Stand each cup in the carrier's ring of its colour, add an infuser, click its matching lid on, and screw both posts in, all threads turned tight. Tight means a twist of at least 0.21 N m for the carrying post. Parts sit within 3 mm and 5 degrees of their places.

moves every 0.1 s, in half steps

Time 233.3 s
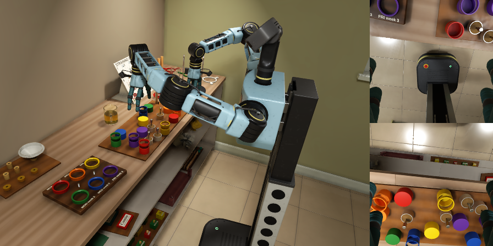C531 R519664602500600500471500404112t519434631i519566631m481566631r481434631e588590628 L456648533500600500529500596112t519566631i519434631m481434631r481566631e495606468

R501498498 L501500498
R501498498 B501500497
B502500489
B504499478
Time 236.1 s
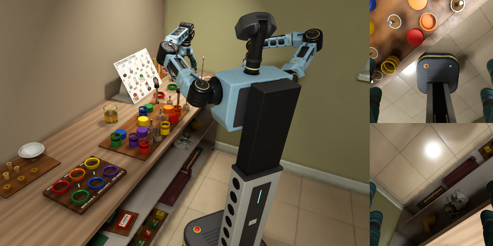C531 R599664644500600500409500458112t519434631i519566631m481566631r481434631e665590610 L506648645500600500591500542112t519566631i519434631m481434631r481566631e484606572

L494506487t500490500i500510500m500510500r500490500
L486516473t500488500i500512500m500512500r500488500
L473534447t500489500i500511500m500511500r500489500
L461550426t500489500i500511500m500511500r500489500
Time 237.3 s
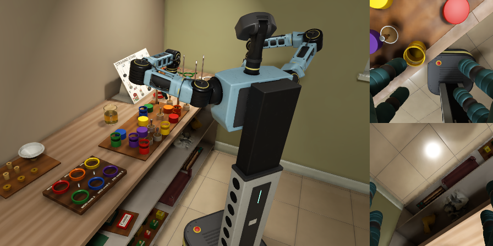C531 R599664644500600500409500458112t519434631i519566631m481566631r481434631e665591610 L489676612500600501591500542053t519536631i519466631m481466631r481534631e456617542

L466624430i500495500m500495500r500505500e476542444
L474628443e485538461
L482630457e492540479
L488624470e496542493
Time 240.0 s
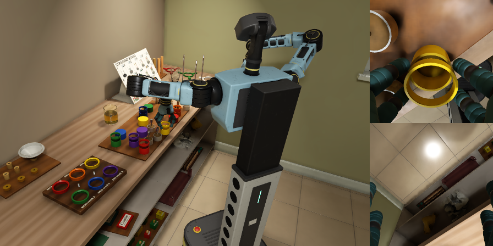C531 R599664644500600500409500458112t519434631i519566631m481566631r481434631e665591610 L483718601500600500591500542043t519529631i519470631m481470631r481530631e453632537

Lt500495500i500506500m500506500r500494500
L501500498t500499500i500506500m500502500r500494500
L499488498t500497499i500505499m500505499r500496499
L499470496t500492498i500512497m500513497r500489497
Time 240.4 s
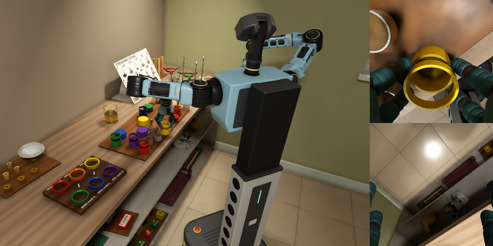C531 R599664644500600500409500458112t519434631i519566631m481566631r481434631e665591610 L483718601500600500591500542039t519528631i519472632m481472632r481527632e453632537

L492438492t500487496i500519494m500520494r500481494
L481408484t500486496i500521493m500521493r500479493
L461392471
L441388458
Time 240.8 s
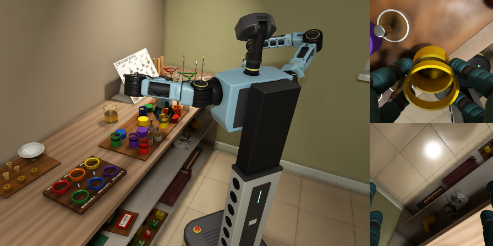C531 R599664644500600500409500458112t519434631i519566631m481566631r481434631e665591610 L479705598500600500591500542036t519526630i519474631m481474631r481526631e452628531

L418404444e490474410
L401424434
L388448425
L383468420
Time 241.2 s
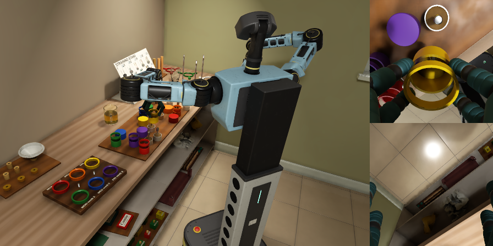C531 R599664644500600500409500458112t519434631i519566631m481566631r481434631e665590611 L464693588501600501591499542036t519526630i519474631m481474631r481526631e451625516

L379482415
L381492412
L381498408
L385500405
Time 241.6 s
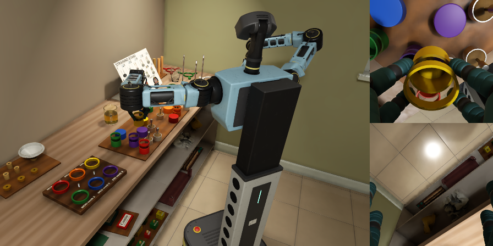C531 R599664644500600500409500458112t519434631i519566631m481566631r481434631e665590611 L446692575501600501591499542036t519526630i519474631m481474631r481526631e453627501

L390498400e524516427
L392498395e527518432
L399500391e531522438
L403498388
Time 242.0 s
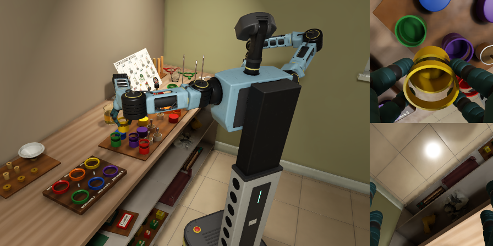C531 R599664644500600500409500458112t519434631i519566631m481566631r481434631e665591610 L431691561501600501591499542036t519526630i519474631m481474631r481526631e457630489

L408500384
L411502381
L415506378
L419512377
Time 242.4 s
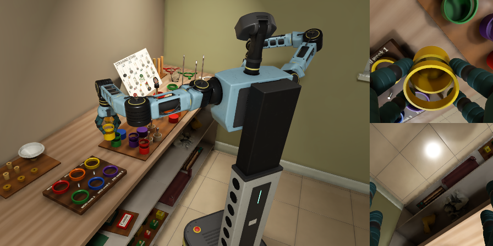C531 R599664644500600500409500458112t519434631i519566631m481566631r481434631e665590611 L416692543501600501591499542036t519526630i519474631m481474631r481526631e462632481

L421526379e518510474
L425542386e512512484
L436564403
L450582423
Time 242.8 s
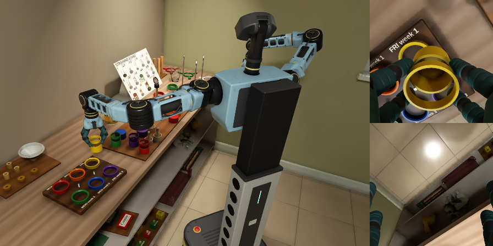C531 R599663644500600500409500458112t519434631i519566631m481566631r481434631e665590611 L403699524501600501591499542036t519526630i519474631m481474631r481526631e464634478

L467578449
L482564472
L494538487
hold
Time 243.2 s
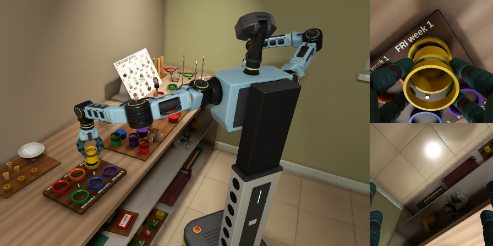C531 R598664644500600500409500458112t519434631i519566631m481566631r481434631e665590611 L400709519501600500591499542036t519526630i519474631m481474631r481526631e463633480

L501506498
hold
hold
hold
hold
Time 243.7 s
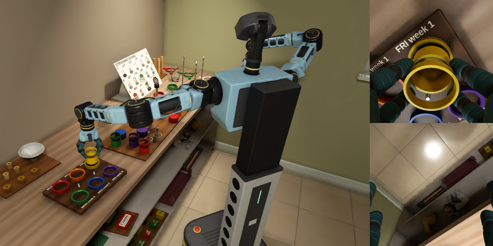C531 R598664644500600500409500458112t519434631i519566631m481566631r481434631e665590611 L400710519500600500591500542036t519526630i519474631m481474631r481526631e463633480

hold
L504496501
hold
hold
L504498499
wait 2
L501498498
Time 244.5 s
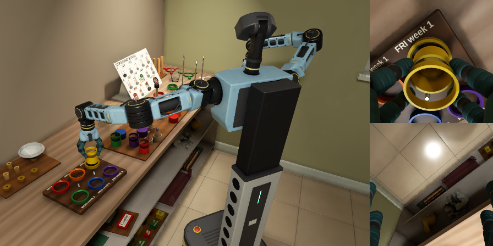C531 R598664644500600500409500458112t519434631i519566631m481566631r481434631e665590611 L400710519500600500591500542036t519526630i519474631m481474631r481526631e463633480

L499498496
L499504496
L499512496
L501520498
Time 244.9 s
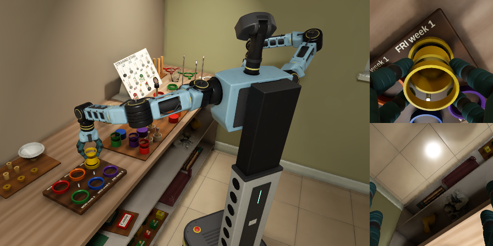C531 R599664644500600500409500458112t519434631i519566631m481566631r481434631e665590611 L400711518500600500591500543036t519526630i519474631m481474631r481526631e462633480

L502526499
L502524499
L502520499
hold
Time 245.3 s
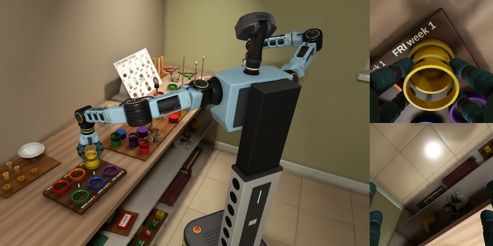C531 R598664644500600500409500458112t519434631i519566631m481566631r481434631e665590611 L400715519500600500591500542036t519526630i519474631m481474631r481526631e462633481

hold
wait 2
L502498499t499491498i501516496m501515496r501485496
L502494499t500497500i500505499m500505499r500495499
L502482499t500501500i500499500m500499500r500501500
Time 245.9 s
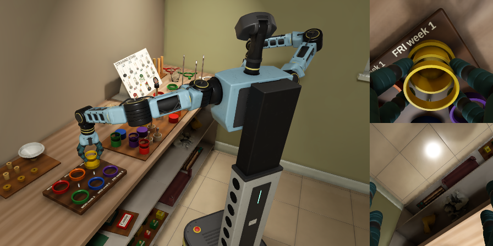C531 R599664644500600500409500458112t519434631i519566631m481566631r481434631e665590611 L400715519500600500591500542037t519526631i519474631m481474631r481527631e461633482

L505468503t500503500i500497500m500497500r500503500
L510442514t500505500i500495500m500495500r500505500
L516420529t500513500i500487500m500487500r500513500
L526414557t500511500i500489500m500489500r500511500e501500498
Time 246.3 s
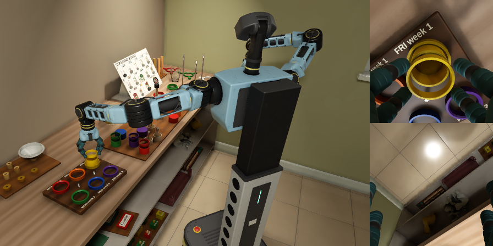C531 R598664644500600500409500458112t519434631i519566631m481566631r481434631e665590611 L400710520500600500591500542045t519531631i519470631m481470631r481530631e463633480

L537422583t500506500i500493500m500493500r500507500e496500507
L546442606r500502500
L551462619
L555480624
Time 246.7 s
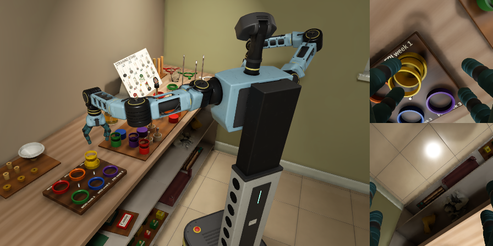C531 R599664644500600500409500458112t519434631i519566631m481566631r481434631e665590611 L406698535500600500591500542062t519539631i519461631m481461631r481539631e461632482

L557496625
L557512625
L554528620
L548550605
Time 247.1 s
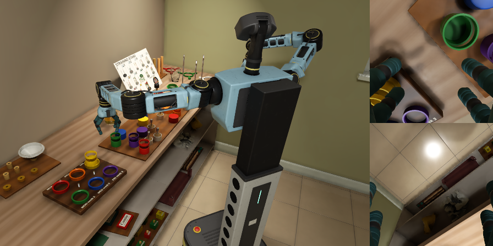C531 R599664644500600500409500458112t519434631i519566631m481566631r481434631e665590611 L413698552500600500591500542062t519539631i519461631m481461631r481539631e456630492

L539568583
L527568553
L516556527
L507534511
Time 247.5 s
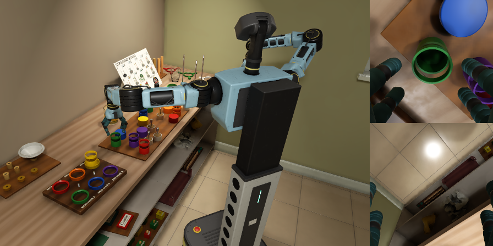C531 R599664644500600500409500458112t519434631i519566631m481566631r481434631e665590610 L419709566500600499591500542062t519539631i519461631m481461631r481539631e453630501

hold
hold
hold
hold
hold
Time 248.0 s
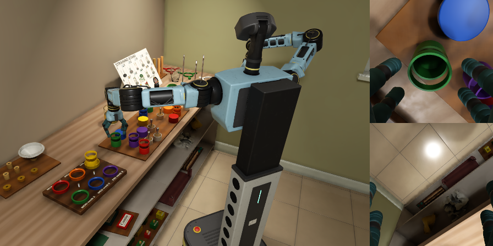C531 R599664644500600500409500458112t519434631i519566631m481566631r481434631e665590610 L419711566500600500591500542062t519539631i519461631m481461631r481539631e453630502

hold
L501498498
hold
L501500498
hold
hold
L501498498
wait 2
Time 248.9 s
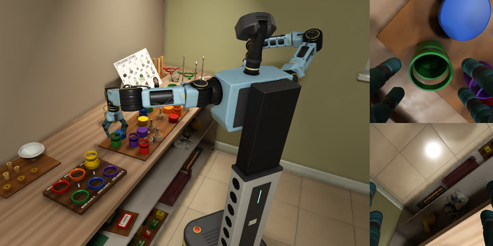C531 R599664644500600500409500458112t519434631i519566631m481566631r481434631e665590610 L419711566500600500591500542062t519539631i519461631m481461631r481539631e453630502

L500514500t500495500i500505500m500505500r500495500
L500528500
L500542500t500495500m500505500r500495500
L500542500t500495500i500505500m500505500r500495500
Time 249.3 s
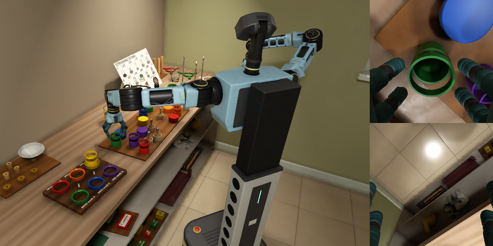C531 R599664644500600500409500458112t519434631i519566631m481566631r481434631e665590610 L419715566500600500591500542054t519534631i519465631m481465631r481535631e452630503

L502530499t500495500i500505500m500505500r500495500
L502516499t500495500i500505500m500505500r500495500
Lt500495500i500505500m500505500r500495500
L503500497t500495500i500506500m500505500r500495500
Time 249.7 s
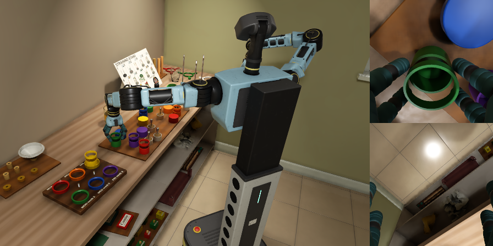C531 R599664644500600500409500458112t519434631i519566631m481566631r481434631e665590610 L419719566500600500591500542043t519528631i519470632m481470631r481530631e452631505

L503488495t500495500i500506500m500506500r500495500
L503472487t500499500i500501500m500501500r500499500
L503454460500496500500t500495499i500509498m500509498r500492498
L505444426500492500500t500490497i500517495m500516495r500484495
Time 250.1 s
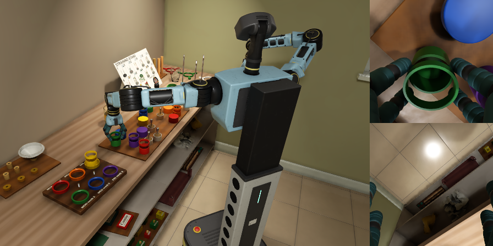C531 R598664644500600500409500458112t519434631i519566631m481566631r481434631e665591610 L419716564500600500590500543039t519527631i519472632m481472632r481527631e453631502

L506446393500486500500t499486496i500522493m500522493r500479493
L508458369500484500500m500520494r500480494e551512384
L508472357500480500500i500520494e561518382
L509486352500480500500e567520390
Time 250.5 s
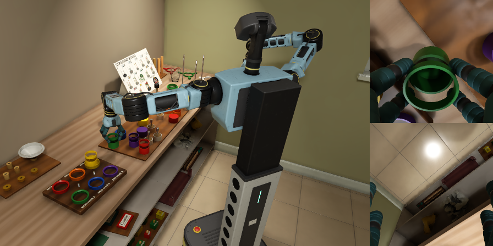C531 R599663644500600500409500458112t519434631i519566631m481566631r481434631e665590610 L419708546499600501587500550036t519526631i519474631m481473631r481526631e460632484

L507494351498478499500e574520399
L502498350498478499500
L496498350498478499500
L488498350498480501500
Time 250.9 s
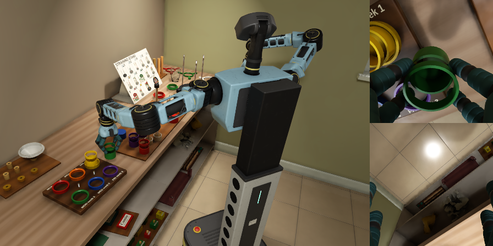C531 R599664644500600500409500458112t519434631i519566631m481566631r481434631e665590611 L420708523500600500580500559036t519526631i519474631m481473631r481526631e471634469

L478498351500480500500e560506448
L470498353500480500500
L460500355500478500500
L455500357498478501500
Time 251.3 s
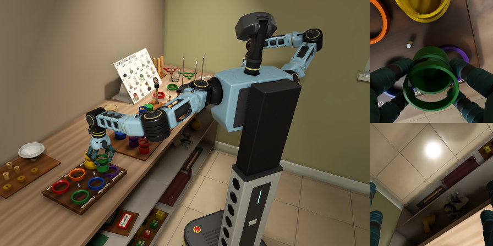C531 R599664644500600500409500458112t519434631i519566631m481566631r481434631e665590611 L416708501500600501574499568036t519526631i519474631m481473631r481526631e480635462

L451500360498478501500e511504493
L447500361498480501500e499506502
L449502367498480501500e486508510
L451504374498480501500e478510518
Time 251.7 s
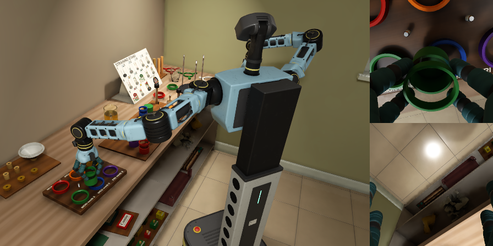C531 R599663644500600500409500458112t519434631i519566631m481566631r481434631e665591611 L408708479500600501565499576036t519526631i519474631m481473631r481526631e480635462

L462508400498482501500
L472508429499484502500
L484506459
hold
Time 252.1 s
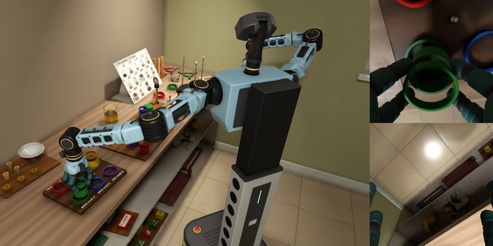C531 R598663644500600500409500458112t519434631i519566631m481566631r481434631e665590611 L402710465500600501558499581036t519526631i519474631m481473631r481526631e477637465

L498500492498498501500t500492498i500513496m500514496r500488497
hold
L502498499498500501500t500491498
Lr500487497
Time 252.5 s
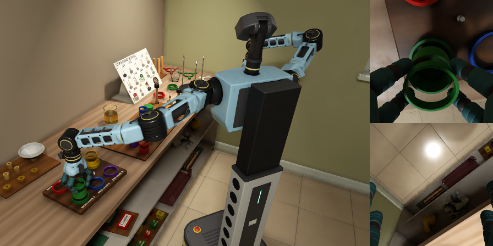C531 R599663644500600500409500458112t519434631i519566631m481566631r481434631e665590611 L402710464500600500557500582037t519526631i519473631m481473631r481526631e476637465

hold
hold
L502506501
L503514503
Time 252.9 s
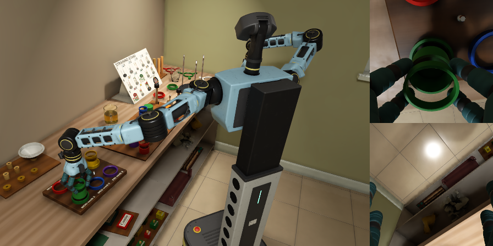C531 R599663644500600500409500458112t519434631i519566631m481566631r481434631e665590611 L402710464500600500558500582037t519526631i519473631m481473631r481526631e477637465

L501522504
L502526501
L502524501
L502518499
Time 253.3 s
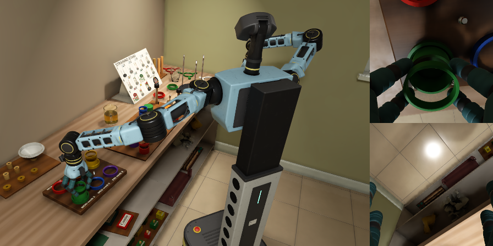C531 R598663644500600500409500458112t519434631i519566631m481566631r481434631e665590611 L402714465500600500558500582037t519526631i519473631m481473631r481526631e476638466

L502512499
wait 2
Lt499490497i500516496m500516496r500485496
Lt499488497i500518495m500518495r500483495
L502500499t499487496i500520494m500520494r500481494
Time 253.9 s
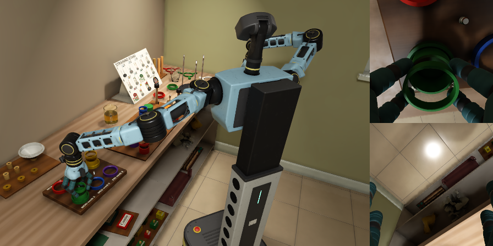C531 R599664644500600500409500458112t519434631i519566631m481566631r481434631e665590611 L402715465500600500558500582036t519526631i519473631m481473631r481526631e475638466

Lt500490498i500515496m500515496r500486496
L502498499t500497499i500505499m500505499r500495499
L502494499t500501500i500499500m500499500r500501500
L502480499t500503500i500497500m500497500r500503500
L504462501t500505500i500495500m500495500r500505500
L509432512t500513500i500488500m500488500r500513500e518480483
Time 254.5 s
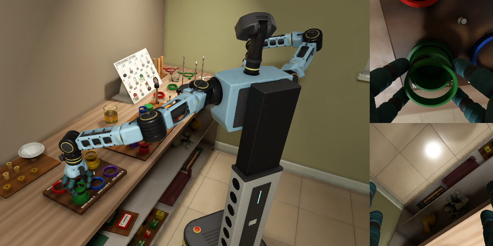C531 R598663644500600500409500458112t519434631i519566631m481566631r481434631e665590611 L402713465500600500558500582043t519529631i519470631m481470631r481529631e476637466

L516410529i500490500m500490500e523476477
L530416564t499507500i500494500m500494500r500507500
L541440597
L553468624
